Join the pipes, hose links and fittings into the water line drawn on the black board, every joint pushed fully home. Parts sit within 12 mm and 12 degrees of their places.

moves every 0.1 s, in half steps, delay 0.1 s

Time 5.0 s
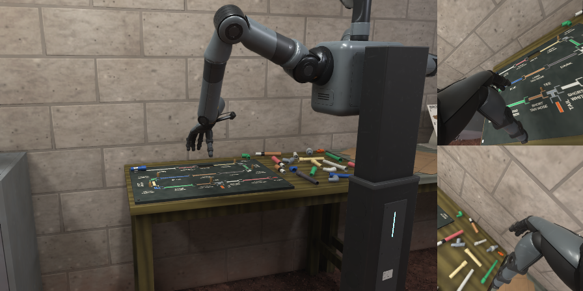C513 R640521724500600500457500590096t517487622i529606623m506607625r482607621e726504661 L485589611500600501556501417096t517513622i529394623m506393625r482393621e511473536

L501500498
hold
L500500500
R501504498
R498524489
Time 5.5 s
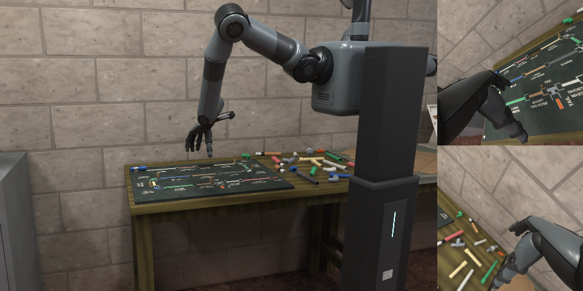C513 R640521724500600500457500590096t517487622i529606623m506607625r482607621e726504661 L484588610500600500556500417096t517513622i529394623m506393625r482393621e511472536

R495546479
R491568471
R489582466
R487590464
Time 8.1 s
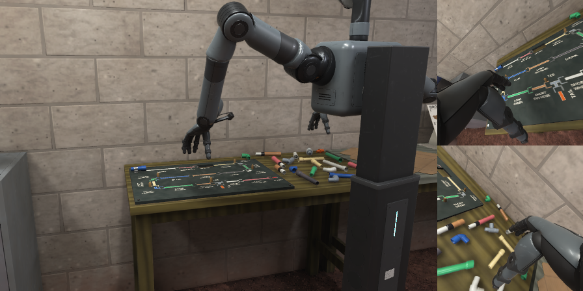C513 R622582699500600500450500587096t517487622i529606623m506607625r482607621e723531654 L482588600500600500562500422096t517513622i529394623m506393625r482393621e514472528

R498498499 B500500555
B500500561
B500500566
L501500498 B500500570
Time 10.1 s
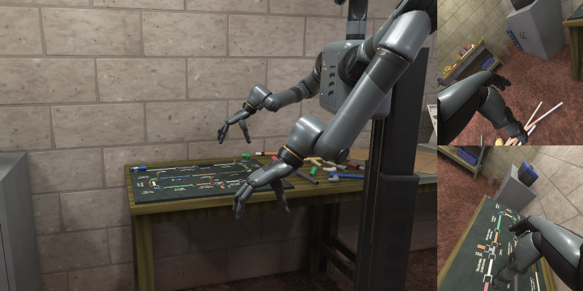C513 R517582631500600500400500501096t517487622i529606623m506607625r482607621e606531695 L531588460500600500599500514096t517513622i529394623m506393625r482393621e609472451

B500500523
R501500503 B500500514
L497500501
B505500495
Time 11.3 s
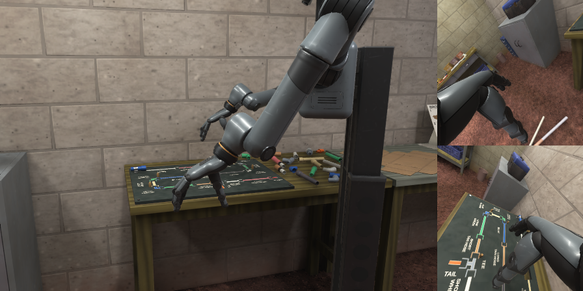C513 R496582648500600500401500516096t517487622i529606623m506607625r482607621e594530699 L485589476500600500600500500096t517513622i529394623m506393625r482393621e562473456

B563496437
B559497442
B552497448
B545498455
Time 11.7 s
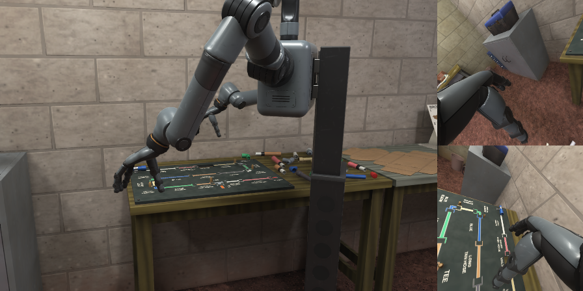C513 R485582674500600500406500535096t517487622i529606623m506607625r482607621e592530704 L441589507500600500598500480096t517513622i529394623m506393625r482393621e513472472

L507496498 B535498465
B523499478
L506496496 B512499489
R504496495 L507496492
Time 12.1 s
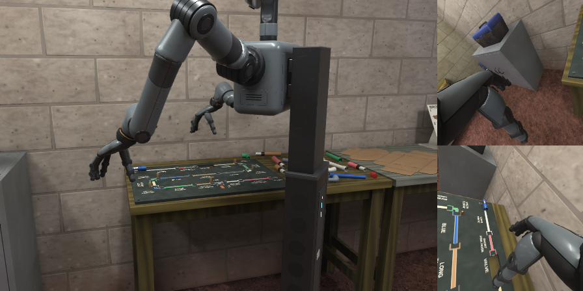C513 R482582690500600500411500545096t517487622i529606623m506607625r482607621e591530707 L419589530501600500595499469096t517513622i529394623m506393625r482393621e486472486

L506498494
hold
R500500500
hold
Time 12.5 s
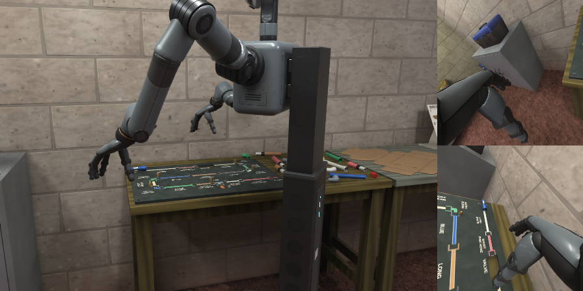C513 R482582689500600500411500545096t517487622i529606623m506607625r482607621e590531707 L419588529500600500595500469096t517513622i529394623m506393625r482393621e486472487

hold
hold
hold
hold
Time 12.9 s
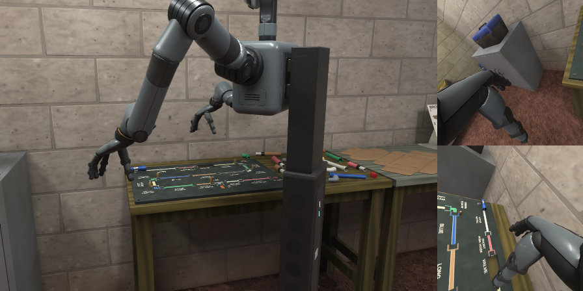C513 R482582690500600500411500545096t517487622i529606623m506607625r482607621e591531707 L419588530500600500595500469096t517513622i529394623m506393625r482393621e485472487

hold
hold
Rr501490501
Rr504458495
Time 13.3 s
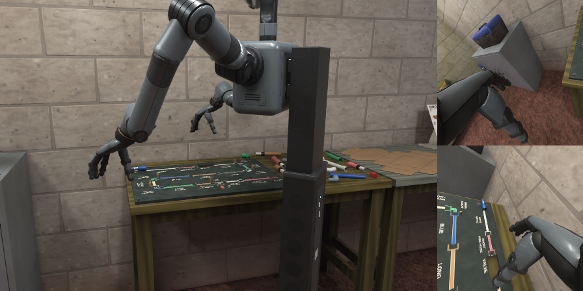C513 R482582690500600500411500545096t517487622i529606623m506607625r482607621e591531707 L419588530500600500595500469096t517513622i529394623m506393625r482393621e485472487

Rr505437468
Rr503450449
Rr501478455
hold
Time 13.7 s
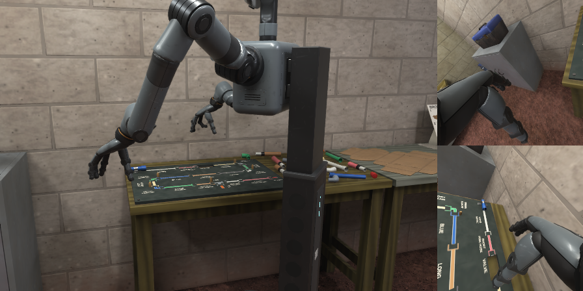C513 R482582690500600500411500545096t517487622i529606623m506607625r487543590e591531707 L419588530500600500595500469096t517513622i529394623m506393625r482393621e485472487

Rr500500492
hold
R498506506500506500500t500506502i499494501m500494500
R493518514500516500500t500511502i499489501m500488500
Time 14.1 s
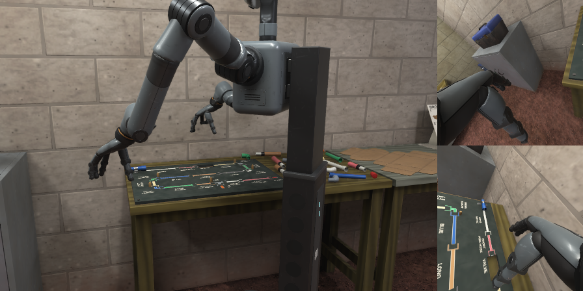C513 R482582690500600500411500545096t517487622i529606623m506607625r487540567e591531707 L419588530500600500595500469096t517513622i529394623m506393625r482393621e485472487

R488528521500524500500t500512501i499489500m500488500
R486536529500530500500t500512500i499488500m500488500
R482542532500534500500t500510500i499488500m500488500
R482542534500536500500t500512500i499488500m500488500
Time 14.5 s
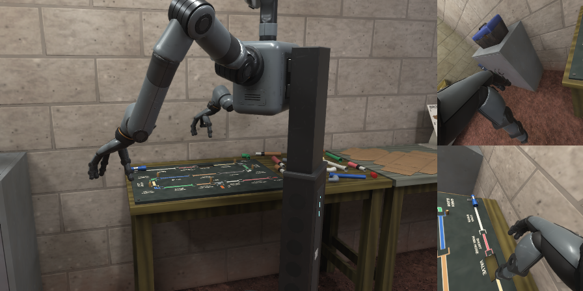C513 R480588694500600500420500560075t517501624i528592624m506593625r487540567e587538705 L419588530500600500595500469096t517513622i529394623m506393625r482393621e485472487

R484542533500536500500t500506500i500495500m500495500
R484542533502536501500t500504500i500496500m500495500
R485540531502536501500t500503500
R484536528500532500500m500498500e466526488
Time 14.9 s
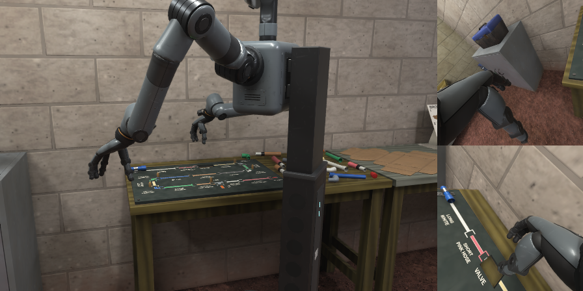C513 R476597702500600500439500580055t517510624i527582625m506583625r487540567e581547701 L419588530500600500595500469096t517513622i529394623m506393625r482393621e485472487

R489526519500520500500t500512499i499493500m500494499r500500498
R497510509502508501500t500501500i500499500m500499500r500501500
Ri500502500m500501500r500500501
R501498498500500500500r500500501
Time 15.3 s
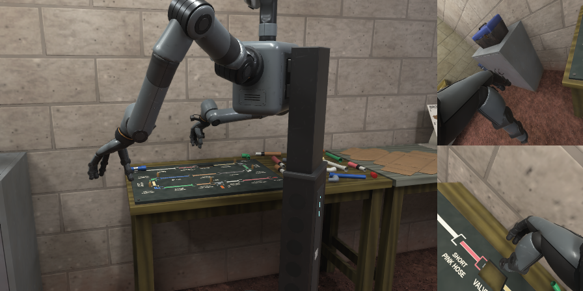C513 R473603706500600500453500588043t517518623i526576625m506578624r487540566e576551699 L419589530500600500595500469096t517513622i529394623m506393625r482393621e485472487

hold
R500500500
hold
hold
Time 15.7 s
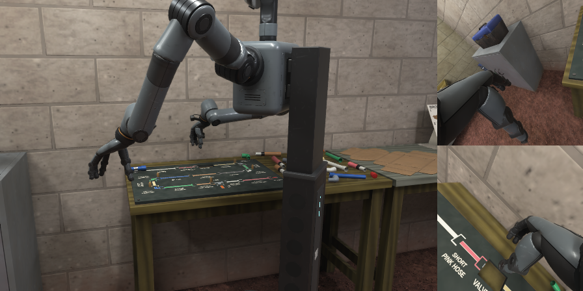C513 R473603706500600500453500588050t517513624i527580625m506580624r487540567e576551699 L419588530500600500595500469096t517513622i529394623m506393625r482393621e485472487

B500500495
B500500487
B500500477
L499500502 B500500469
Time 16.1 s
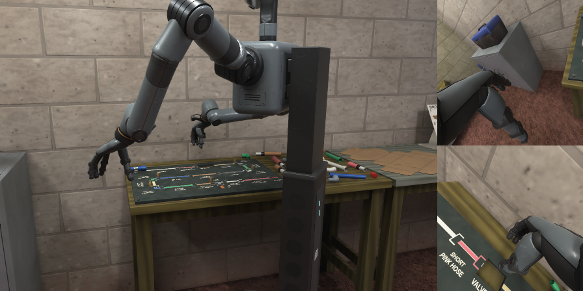C513 R475603707500600500455500589050t517513624i527580625m506580624r487540567e577551698 L418588531500600500594500467096t517513622i529394623m506393625r482393621e484472488

R501500503 B500500461
B500500454
R502500501 L501498503 B500500448
B499500443
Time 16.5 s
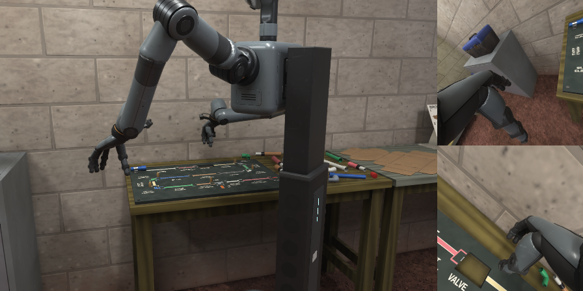C513 R489602716500600500465500594050t517513624i527580625m506580624r487540567e590551695 L412589548500600500590500457096t517513622i529394623m506393625r482393621e473472497

R502500501 L500500500 B499500437
L500500500 B499500430
R502500501 B499500425
B499500423
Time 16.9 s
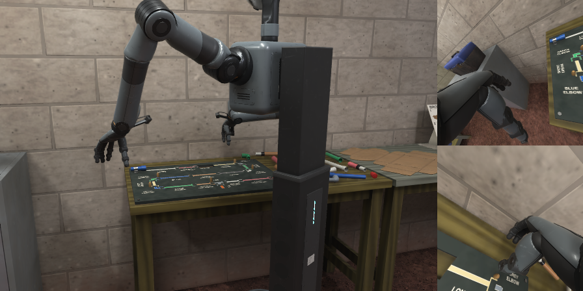C513 R515602726500600500484500599050t517513624i527580625m506580624r487540567e610551687 L407588576500600500580500440096t517513622i529394623m506393625r482393621e457472514

R502500501500502500500 B499500421
B499500420
L500500500 B499500418
B499500418
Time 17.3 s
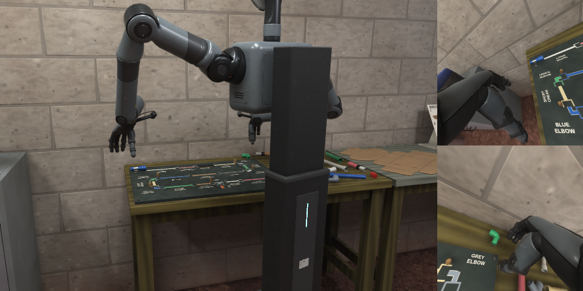C513 R550603732500600500509500600050t517513624i527580625m506580624r487540567e632551671 L409588612500600500564500423096t517513622i529394623m506393625r482393621e442472540

B499500419
B499500421
B499500425
B499499429
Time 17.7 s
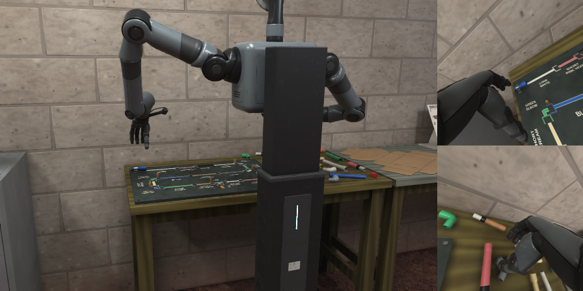C513 R585603729500600500533500595050t517513624i527580625m506580624r487540567e650551650 L419589648500600500543500410096t517513622i529394623m506393625r482393621e434473569

B499499434
B499499439
R498500499 B499499445
B499499452
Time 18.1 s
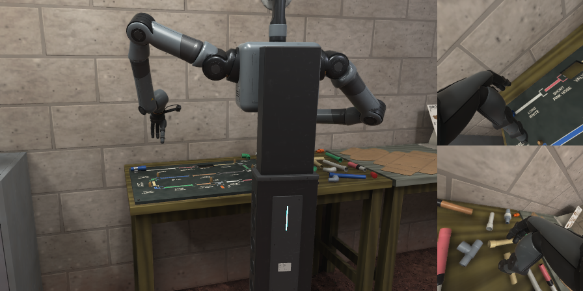C513 R614603720500600500551500586050t517513624i527580625m506580624r487540567e661551629 L435589675500600500523500403096t517513622i529394623m506393625r482393621e433472595

B499499459
L499500497 B500499467
B500499475
R499500502500498500500 L498500499 B499499484
